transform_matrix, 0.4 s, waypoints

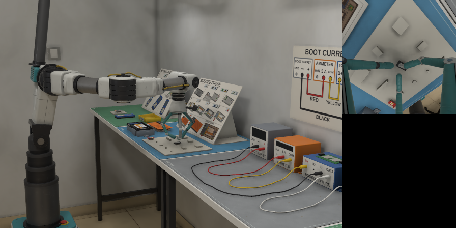R 576 -363 11, 0 1 -100, -98 -21 0, 27, tips 0 -21 167, 17 10 167, -17 10 168. Base. Camera -232 -2102 518, 40 90 -19, 91 -41 0
matrix: 0.210 -0.978 0.001 0.576 -0.978 -0.210 0.006 -0.363 -0.005 -0.002 -1.000 0.011; gripper: 0.027; thumb: 0.000 -0.021 0.167; index: 0.017 0.010 0.167; middle: -0.017 0.010 0.168
base: 0.000 0.000 0.000

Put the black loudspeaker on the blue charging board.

matrix: 0.210 -0.978 0.005 0.576 -0.978 -0.210 0.001 -0.367 0.000 -0.005 -1.000 -0.007; gripper: 0.028; thumb: 0.000 -0.020 0.167; index: 0.018 0.011 0.167
